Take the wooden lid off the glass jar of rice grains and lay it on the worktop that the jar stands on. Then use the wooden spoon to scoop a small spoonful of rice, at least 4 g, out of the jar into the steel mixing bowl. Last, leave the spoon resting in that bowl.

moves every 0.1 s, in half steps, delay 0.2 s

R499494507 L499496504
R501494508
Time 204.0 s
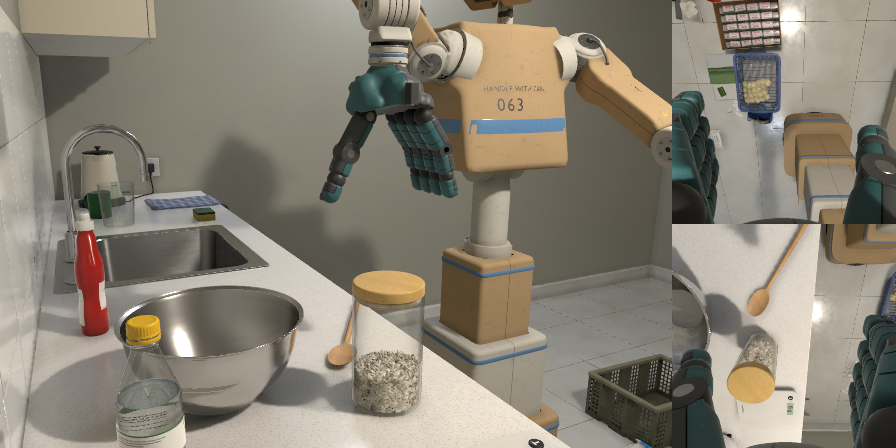C512 R518531469500600499591500542156t500404681i543593684m514593684r486593684l457593684e500421540 L726579496500600500409500458156t500597680i543407683m514407683r486407683l457407683e700523575

R508496506497504495500
R521496499494508488500
R533494491491514480500 L501496506
R545492482486520473500
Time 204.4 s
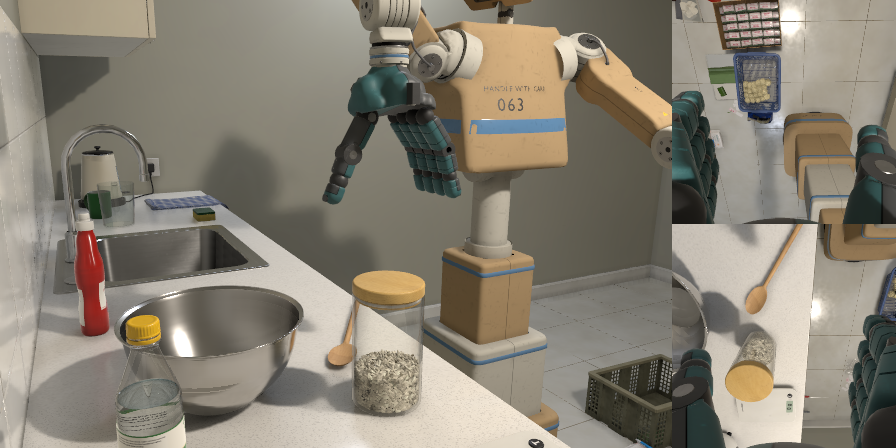C512 R520531468505600498592497539156t500404681i543593684m514593684r486593684l457593684e499422540 L726579496500600500409500458156t500597680i543407683m514407683r486407683l457407683e700523575

R556488475482528465500
R565480467481534457500
R569470458481540449500
R566456450481548444500
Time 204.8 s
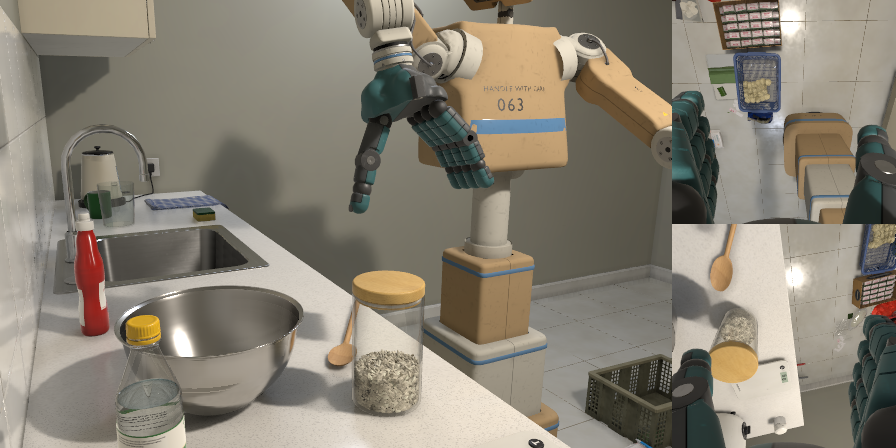C512 R533529460527595482595477522156t500404681i543593684m514593684r486593684l457593684e494425542 L726579496500600500409500458156t500597680i543407683m514407683r486407683l457407683e700523575

R556444442481554441500
R543434437481560437500
R524426435485564432500
R501424434489568427500
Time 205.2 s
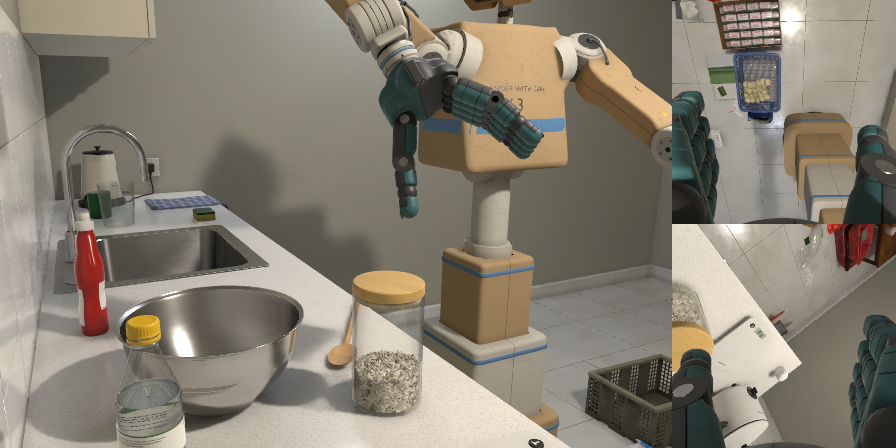C512 R546519444551573454579440491156t500404681i543593684m514593684r486593684l457593684e487432544 L726579496500600500409500458156t500597680i543407683m514407683r486407683l457407683e700523575

R476430440493572428500
R456442449500576429500
R437458463505576430500
R426482477509574431500
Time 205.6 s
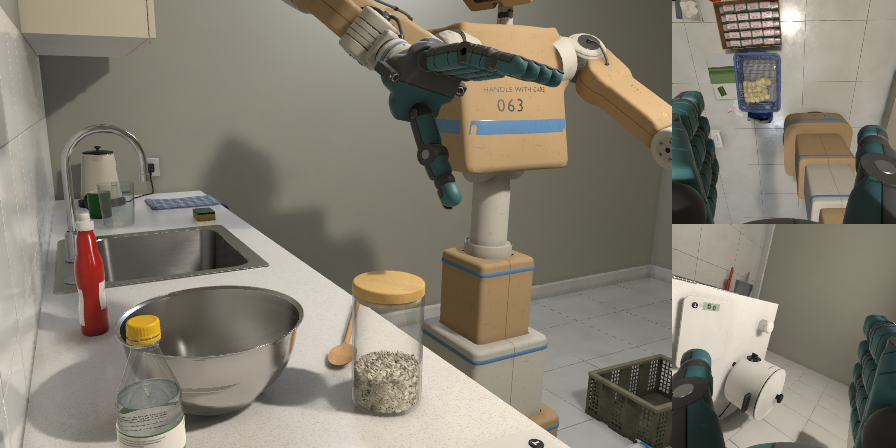C512 R543506427547544424525410464156t500404681i543593684m514593684r486593684l457593684e479442547 L726579496500600500409500458156t500597680i543407683m514407683r486407683l457407683e700523575

R419506492517572434500
R423528507521570438500
R431546522525564443500
R444558535529558451500
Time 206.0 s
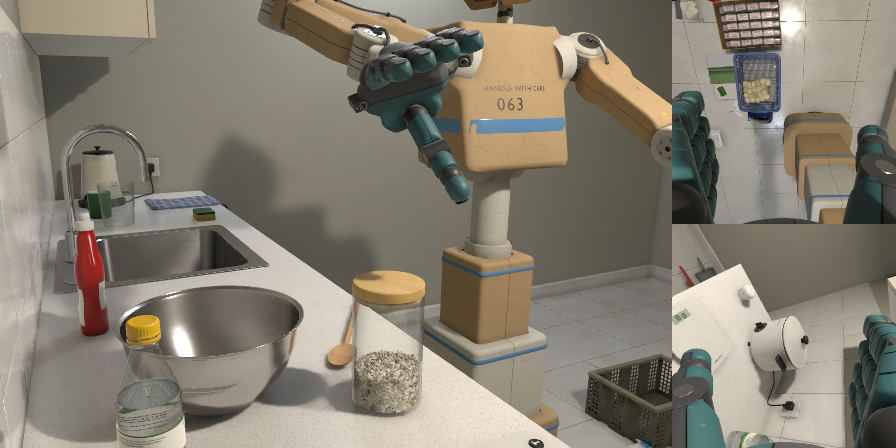C512 R527508421520536409457420459156t500404681i543593684m514593684r486593684l457593684e473456550 L726579496500600500409500458156t500597680i543407683m514407683r486407683l457407683e700523575

R457562545529550457500
R470564550529544464500
R480560551528538471500
R492554552527532476500
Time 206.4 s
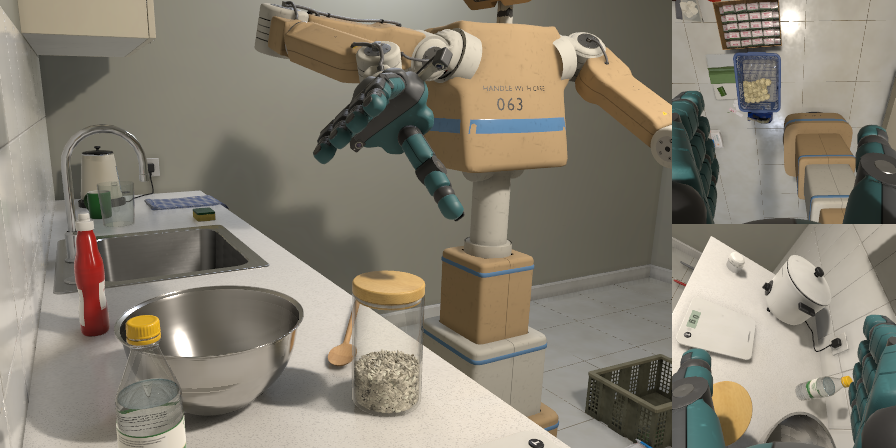C512 R517523427500552414419449470156t500404681i543593684m514593684r486593684l457593684e471466551 L726579496500600500409500458156t500597680i543407683m514407683r486407683l457407683e700523575

R497546549525526479500
R502536542521520483500
R504524534516514490500
R503514525511508493500
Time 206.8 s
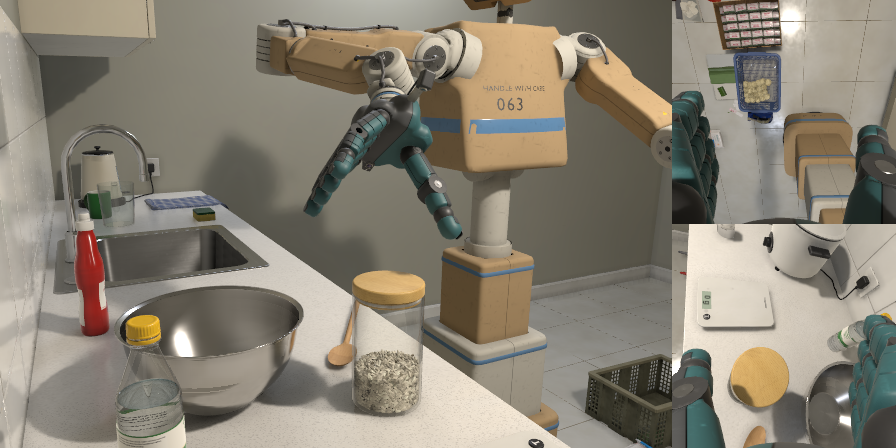C512 R517535437494567426407469480156t500404681i543593684m514593684r486593684l457593684e471474551 L726579496500600500409500458156t500597680i543407683m514407683r486407683l457407683e700523575

R499504514
hold
R498494506
hold
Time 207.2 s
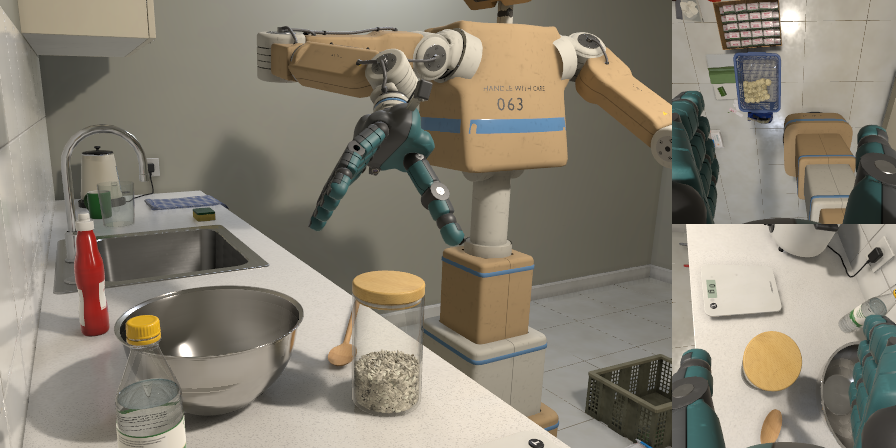C512 R518537439493571430405473482156t500404681i543593684m514593684r486593684l457593684e471476551 L726579496500600500409500458156t500597680i543407683m514407683r486407683l457407683e700522575

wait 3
R497492508
R496488512
hold
hold
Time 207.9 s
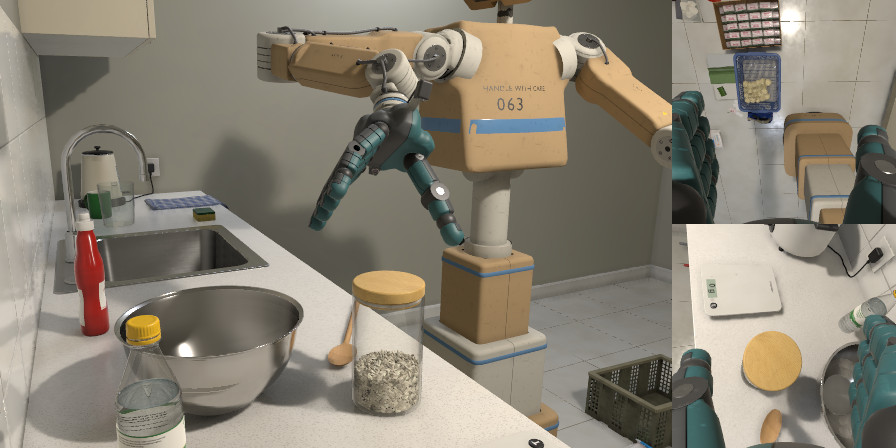C512 R517537439493571430405473482156t500404681i543593684m514593684r486593684l457593684e471473551 L726579496500600500409500458156t500597680i543407683m514407683r486407683l457407683e700522575

hold
hold
E505499
E526493
E558484
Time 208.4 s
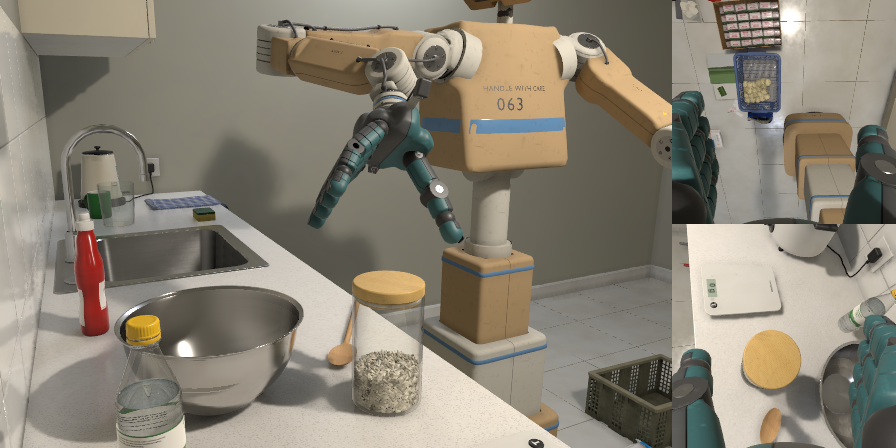C512 R517537440493571430405473482156t500404681i543593684m514593684r486593684l457593684e471473551 L726579496500600500409500458156t500597680i543407683m514407683r486407683l457407683e700522575

E590475
E610470
E610470
E590475
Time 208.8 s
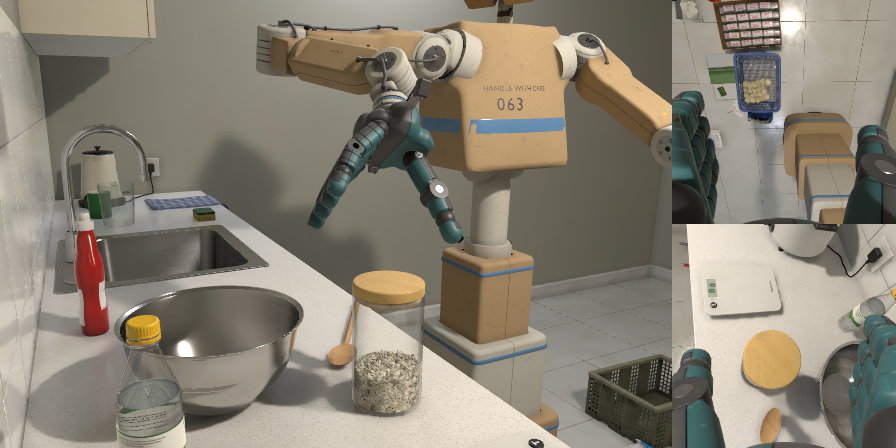C512 R517537440493571430405473482156t500404681i543593684m514593684r486593684l457593684e471473551 L726579496500600500409500458156t500597680i543407683m514407683r486407683l457407683e700522575

E557484
hold
hold
hold
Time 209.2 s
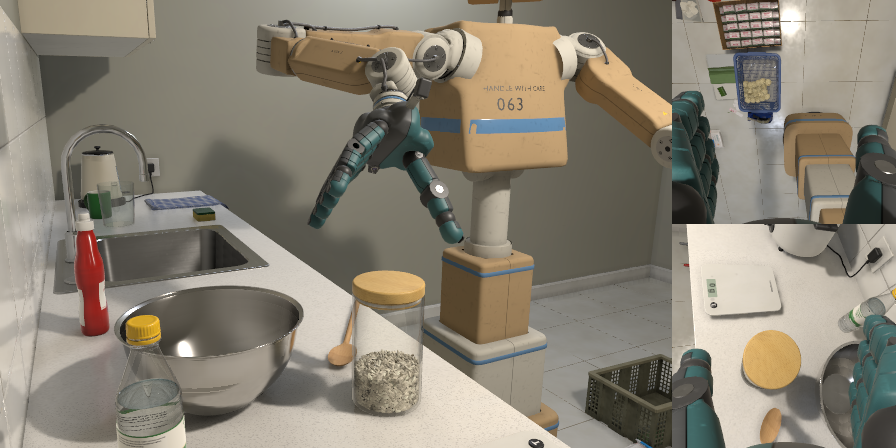C512 R517537440493571430405473482156t500404681i543593684m514593684r486593684l457593684e471473551 L726579496500600500409500458156t500597680i543407683m514407683r486407683l457407683e700522575

hold
hold
hold
R499496504t500502500i500497500m500497500r500497500l500497500
R499500502t500508500i500492500m500492500r500492500l500492500
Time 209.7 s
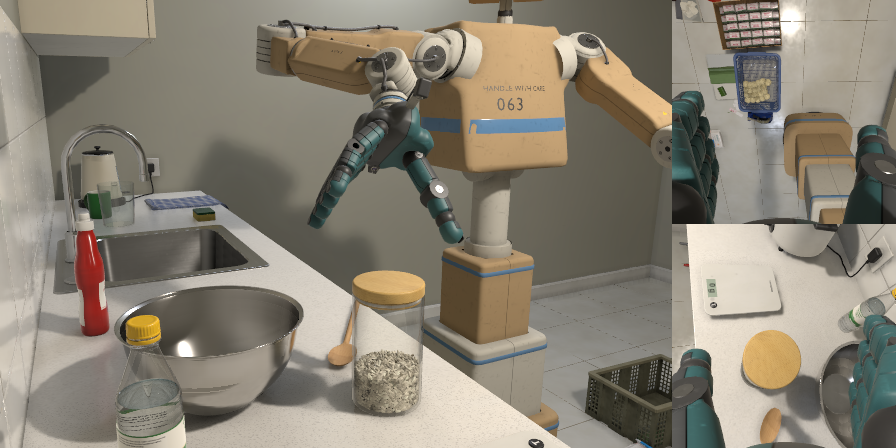C512 R517537440493571430405473482156t500404681i543593684m514593684r486593684l457593684e471473551 L726579496500600500409500458156t500597680i543407683m514407683r486407683l457407683e700523575

R500506498t500512500i500488500m500488500r500488500l500488500
R499510496i500489500m500489500r500489500l500489500
R500512494500502500500t500510499i500489500m500489500r500489500l500489500
R502514493t500510499i500489500m500489500r500489500l500489500
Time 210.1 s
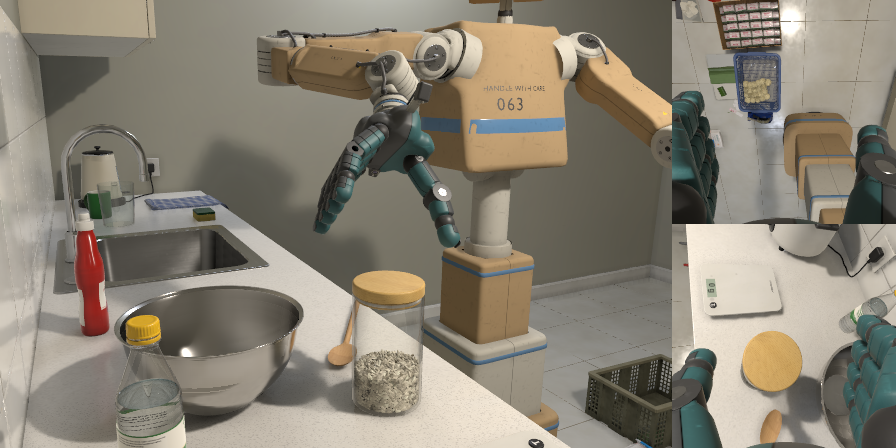C512 R518539438493571430405473482143t500414681i543582684m514582684r486582684l457582684e471480551 L726579496500600500409500458156t500597680i543407683m514407683r486407683l457407683e700523575

R502514491t500510499i500489499m500489499r500489499l500489499
R502514491t500510499i500490499m500490499r500490499l500490499
R502514493t500510500i500496500m500496500r500496500l500496500
R500514494t500504500i500496500m500496500r500496500l500496500
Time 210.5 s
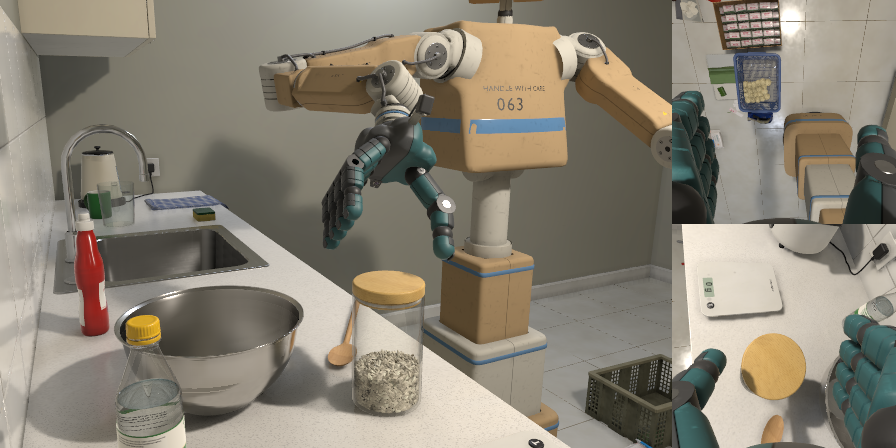C512 R518543435493571430405473482119t500424681i543569683m514569683r486569683l457569683e474492550 L726579496500600500409500458156t500597680i543407683m514407683r486407683l457407683e700523575

R500514494t500505500
R501514496t500502500
R501514496
R501512498t500503500i500498500m500498500r500498500l500498500
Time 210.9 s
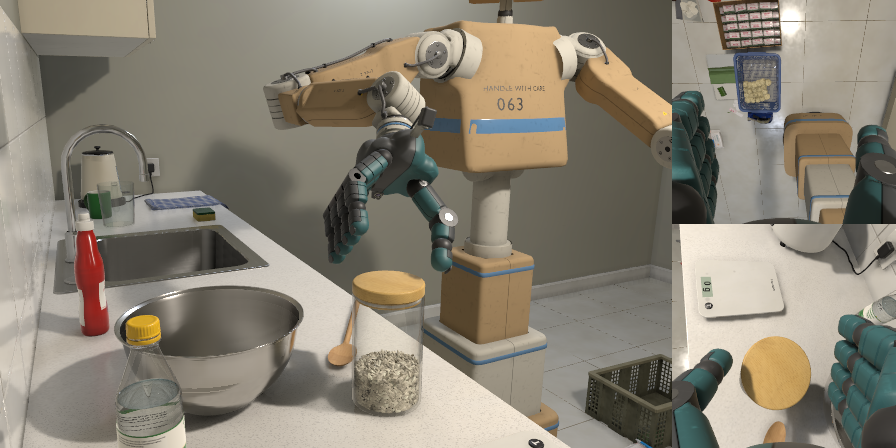C512 R518548433493571430405473482111t500430680i543566683m514566683r486566683l457566683e477500549 L726579496500600500409500458156t500597680i543407683m514407683r486407683l457407683e700523575

R500512498t500508500i500496500m500496500r500496500l500496500
R498512500t500502500i500499500m500499500r500499500l500499500
R498510500i500501500m500501500r500501500l500501500
R498510500t500498500
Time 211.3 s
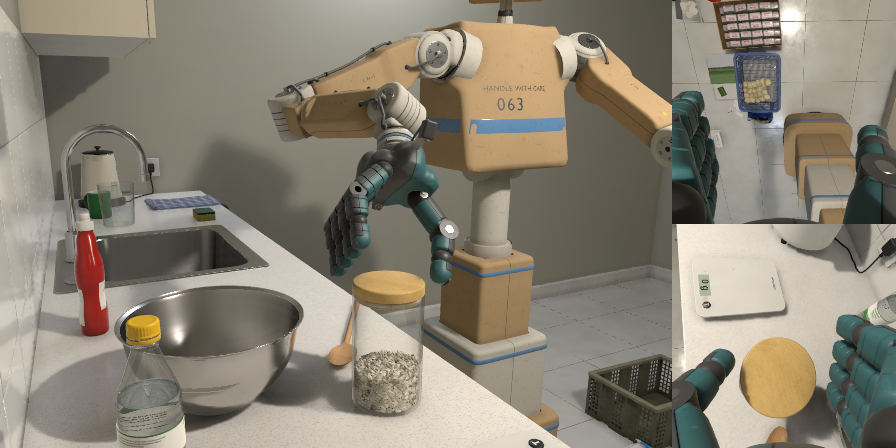C512 R519552432493571430405473482104t500434680i543563683m514563683r486563683l457563683e479505549 L726579496500600500409500458156t500597680i543407683m514407683r486407683l457407683e700523575

R500506500
R500502502
hold
R499496504
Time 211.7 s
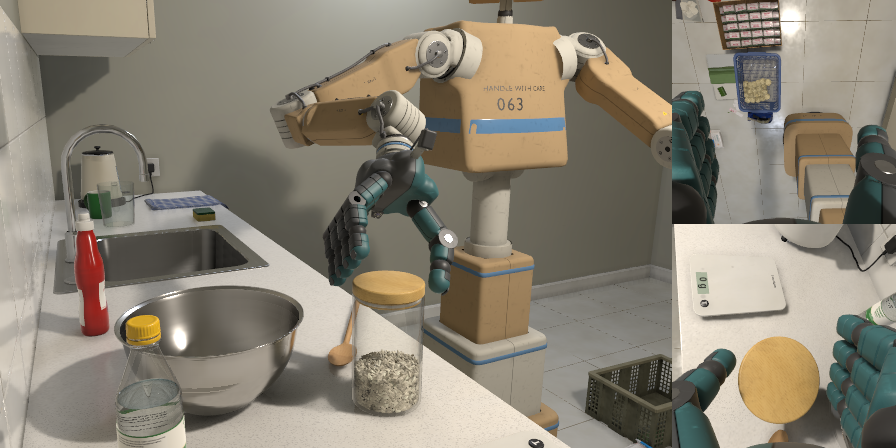C512 R518554431493571430405473482107t500432680i543565683m514565683r486565683l457565683e480508550 L726579496500600500409500458156t500597680i543407683m514407683r486407683l457407683e700523575

Rt500502500i500497500m500497500r500497500l500497500
Rt500508500i500491500m500491500r500491500l500491500
Rt500512500i500488500m500488500r500488500l500488500
Rt500512500i500488500m500488500r500488500l500488500
Rt500512500i500488500m500488500r500488500l500488500
Rt500499500i500488500m500488500r500488500l500488500
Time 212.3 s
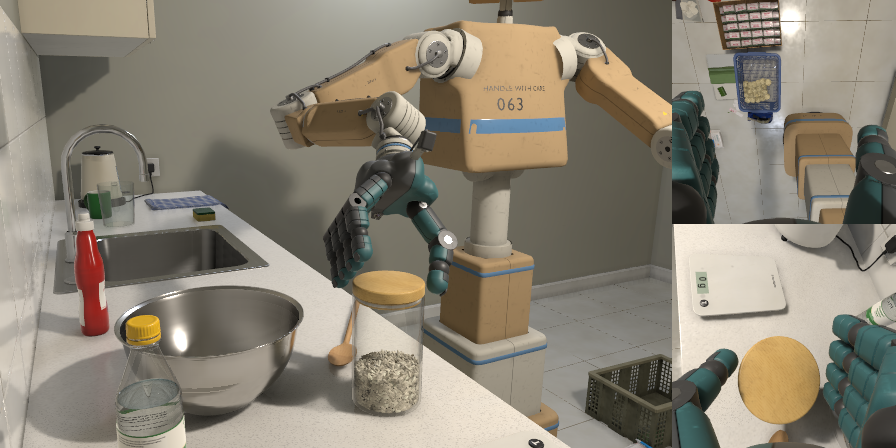C512 R518554431493571430405473483092t500439680i543556683m514556683r486556683l457556683e480508550 L726579496500600500409500458156t500597680i543407683m514407683r486407683l457407683e700523575

Rt500502500i500499500m500499500r500499500l500499500
Rt500509500i500499500m500499500r500499500
Rt500517499i500498499m500498499r500498499l500500499
Rt500518499i500496500m500496500r500496500l500497500 L501498504
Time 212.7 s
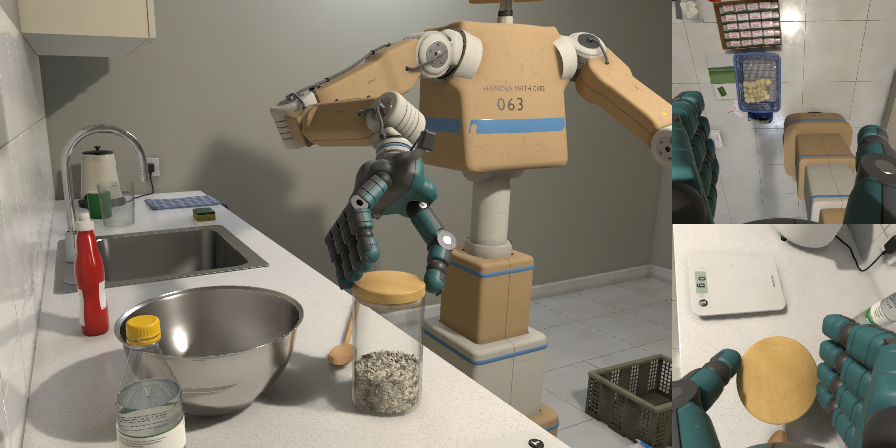C512 R518554431492571430405473482086t500438680i543550684m514550684r486550684l457550684e480508550 L726579496500600500409500458156t500597680i543407683m514407683r486407683l457407683e700523575

Ri500494500m500494500r500494500l500495500
Rl500493500
hold
hold
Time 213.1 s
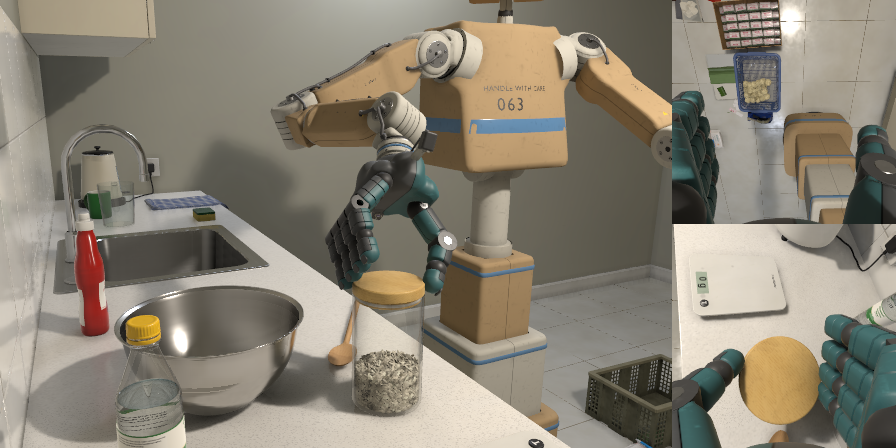C512 R519554431493571430405473482084t500443680i543552684m514552684r486552684l457552684e480508550 L726579496500600500409500458156t500597680i543407683m514407683r486407683l457407683e700523575

hold
hold
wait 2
R499490504
R500484506
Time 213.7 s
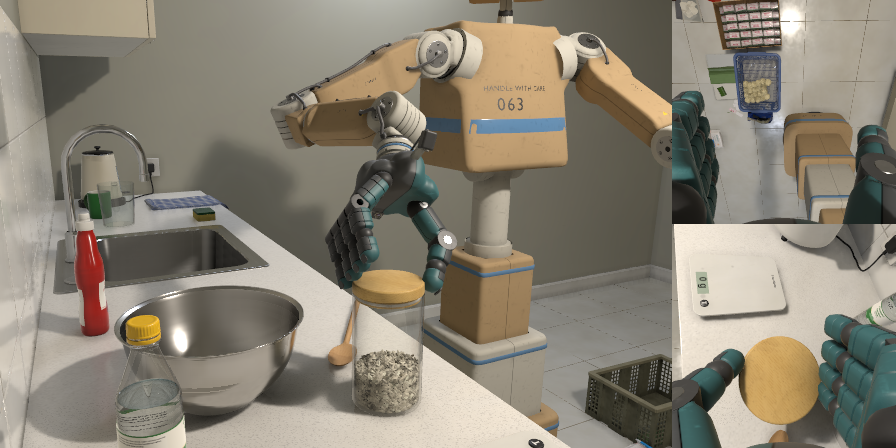C512 R519554431493571430405473483084t500443680i543552684m514552684r486552684l457552684e480508550 L726579496500600500409500458156t500597680i543407683m514407683r486407683l457407683e700523575

R500470506
R498460509500502500500
R494456516500504500500
R487458530500508500500
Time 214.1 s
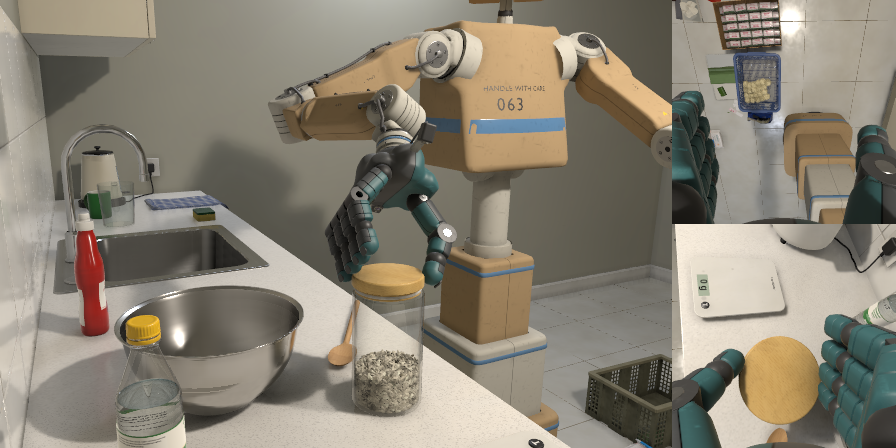C512 R518550432492571430405473483084t500443680i543552684m514552684r486552684l457552684e478503549 L726579496500600500409500458156t500597680i543407683m514407683r486407683l457407683e700523575

R472472553500514502500
R459488572500520500500
R451498583500524500500
R449502585500526502500
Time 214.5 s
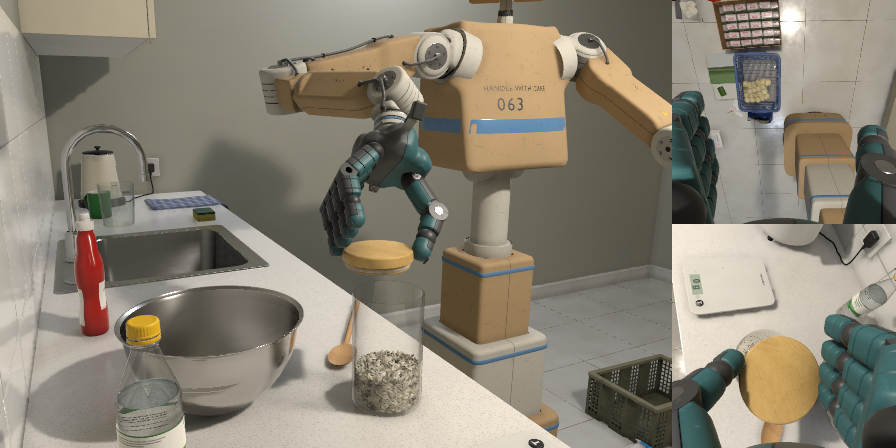C512 R513545442485571431404473493084t500443680i543552684m514552684r486552684l457552684e471485553 L726579496500600500409500458156t500597680i543407683m514407683r486407683l457407683e700523575

R450510581500524502500
R451522576500524500500e509410496
R450536571502524500500
R448548565502522500500
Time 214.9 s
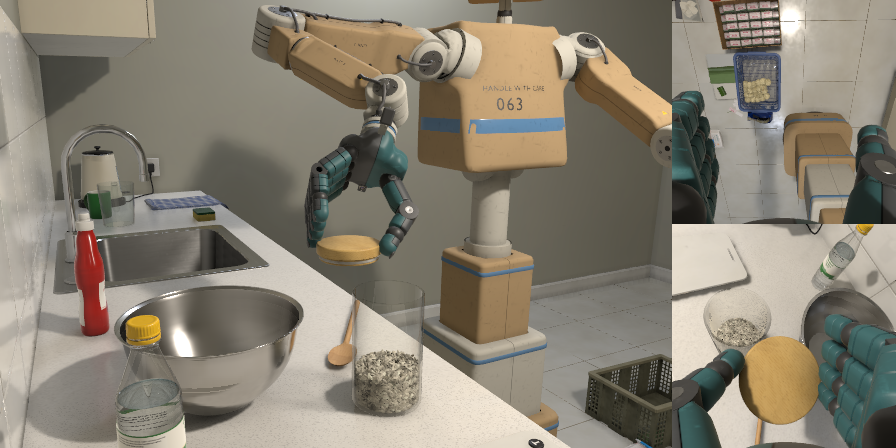C512 R503548458473570434404473511084t500443680i543552684m514552684r486552684l457552684e471459554 L726579496500600500409500458156t500597680i543407683m514407683r486407683l457407683e700522575

R447556561500522502500
R449558560500522502500
R453560559500520500500
R455560557500520500500
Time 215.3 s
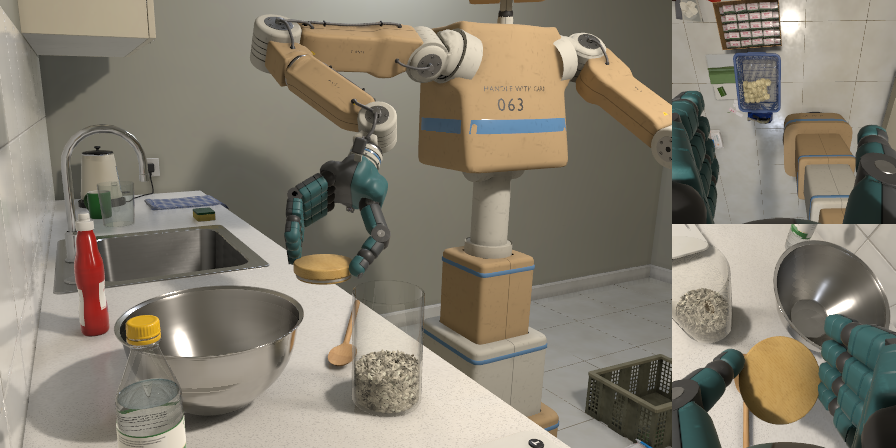C512 R492562471463571440407473526084t500443680i543552684m514552684r486552684l457552684e466475564 L726579496500600500409500458156t500597680i543407683m514407683r486407683l457407683e700523575

R458560554500520500500
R458560552500518500500
R459558550500512500500
R463556542
